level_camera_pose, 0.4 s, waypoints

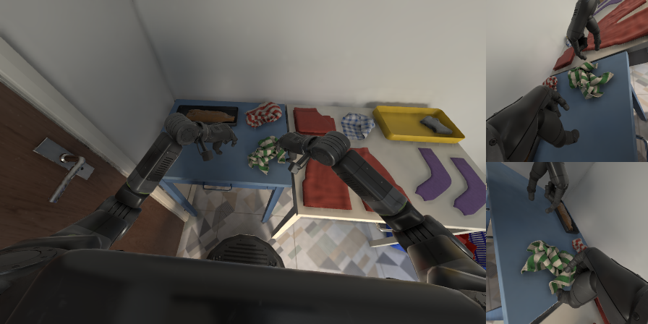R 156 517 369, 1 98 18, -59 -14 80, 22, tips 15 20 124, 16 71 125, 6 43 73, -10 40 65, -21 39 59. L -64 504 393, 7 99 15, -82 14 -55, 29, tips 15 -14 124, 16 -72 125, 6 -43 74, -10 -40 65, -22 -39 59. Base. Head 5 55. Camera 1373, 0 84 54, 100 0 0
R539629342501598518441486580022t500500500i500500500m500500500r500500500l500500500 L484626348507599515418514445029t500500500i500500500m500500500r500500500l500500500 B500500500 E500500

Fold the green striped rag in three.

R531633338501598518410493543028t500497500i500505501m500500501r500500501l500500501 L484627347502599515408508462027t499497500i499495500r500500501
